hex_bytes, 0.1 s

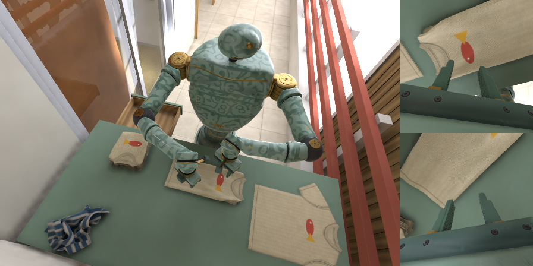R -6 880 360, 3 100 3, 68 1 -73, 46. L 156 885 416, -2 100 -5, -68 2 73, 46. Base. Camera 1811, 4 82 57, 100 -5 0

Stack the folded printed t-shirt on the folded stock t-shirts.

84085F7F181680A7339467E38847F780680973A94A800800800
